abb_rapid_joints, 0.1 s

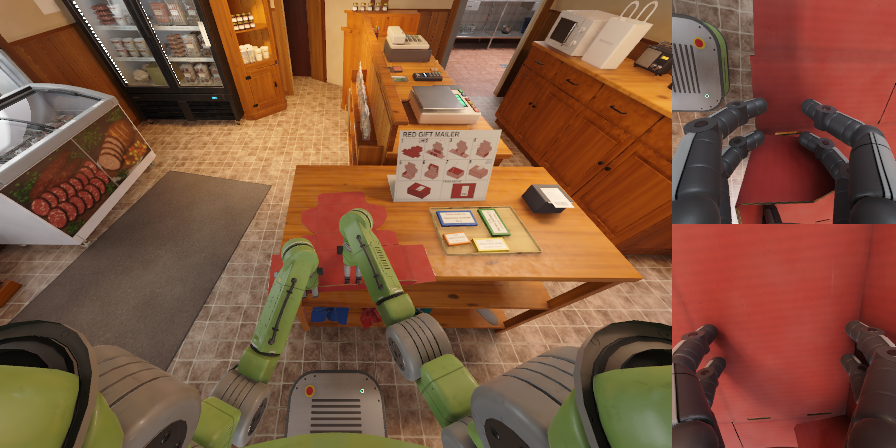R joints -20 -13 67 45 42 -122 -118, 480 -53 876, 1 0 -100, -100 0 -1, 120, tips 19 -70 146, 18 66 147, -18 68 147, -18 -70 146. L joints -21 -22 39 97 44 -131 -108, 419 88 888, 19 -1 -98, 98 9 19, 31, tips 18 23 147, 18 -24 147, -18 -28 147, -18 24 147. Torso joints 763. Base. Head 0 52. Camera 101 4 1603, 62 0 -78, 0 -100 0
T_ROB_R: MoveAbsJ [-19.6,-13.2,66.7,45.3,42.0,-122.2,-118.3], vmax, fine, tool0;
T_ROB_R: g_MoveTo 120.2;
T_ROB_R: Set_thumb [18.5,-70.0,146.2];
T_ROB_R: Set_index [18.4,66.2,146.9];
T_ROB_R: Set_middle [-18.4,67.5,147.0];
T_ROB_R: Set_ring [-18.4,-70.4,145.8];
T_ROB_L: MoveAbsJ [-20.6,-22.2,39.3,96.8,43.6,-130.6,-108.2], vmax, fine, tool0;
T_ROB_L: g_MoveTo 30.9;
T_ROB_L: Set_thumb [18.4,23.4,146.9];
T_ROB_L: Set_index [18.4,-23.5,146.6];
T_ROB_L: Set_middle [-18.4,-27.6,146.8];
T_ROB_L: Set_ring [-18.4,23.7,146.6];
Set_torso [762.5];
Set_base [0.0,0.0,0.0];
Set_head [0.0,51.7];

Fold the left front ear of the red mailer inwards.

T_ROB_R: MoveAbsJ [-20.0,-13.3,64.6,45.5,40.5,-119.4,-118.9], vmax, fine, tool0;
T_ROB_R: g_MoveTo 105.8;
T_ROB_R: Set_thumb [17.6,-64.2,148.0];
T_ROB_R: Set_index [18.4,64.0,148.1];
T_ROB_R: Set_middle [-18.4,59.6,149.4];
T_ROB_R: Set_ring [-18.4,-59.7,148.8];
T_ROB_L: MoveAbsJ [-23.5,-21.8,38.8,96.6,43.2,-130.1,-110.3], vmax, fine, tool0;
T_ROB_L: g_MoveTo 31.3;
T_ROB_L: Set_thumb [18.4,23.5,146.8];
T_ROB_L: Set_index [18.4,-23.8,146.7];
T_ROB_L: Set_middle [-18.4,-43.5,149.5];
T_ROB_L: Set_ring [-18.4,23.3,146.8];
Set_torso [760.8];
